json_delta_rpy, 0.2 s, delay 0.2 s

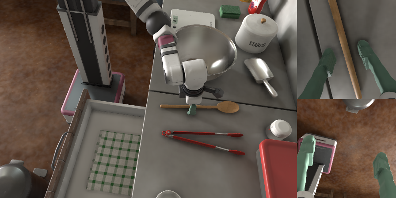R 562 -212 864, 0 0 -100, 0 -100 0, 100. L 406 583 891, -8 16 -98, 99 14 -6, 40. Camera 829 445 1572, -53 -3 -85, -13 99 5

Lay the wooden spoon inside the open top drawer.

{"left": {"position": {"x": -0.3, "y": 0.1, "z": 3.0}}}
